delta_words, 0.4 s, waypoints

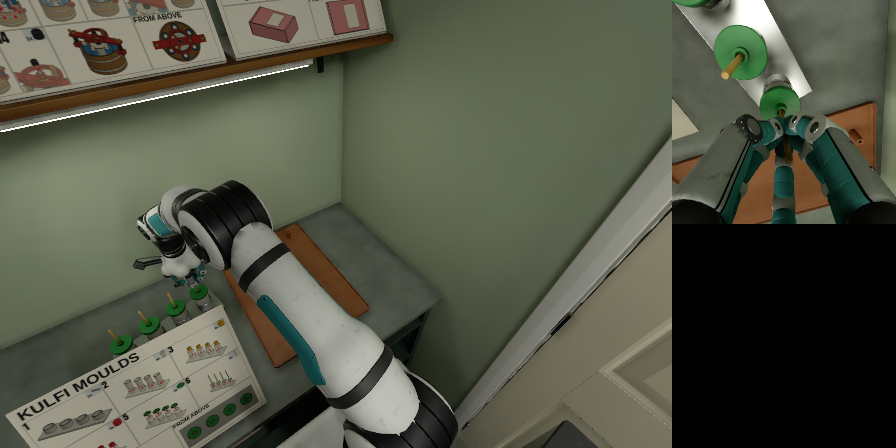R -416 769 570, -2 100 9, 61 -6 79, 1, tips 0 -8 147, 9 -2 147, 5 8 147, -5 7 147, -8 -3 147. Base. Camera 912, 0 69 73, 100 0 0

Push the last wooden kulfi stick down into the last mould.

R down 17 tipright 1 close 1t500502499i498500499m498498499r503496498l503502498 B500500500
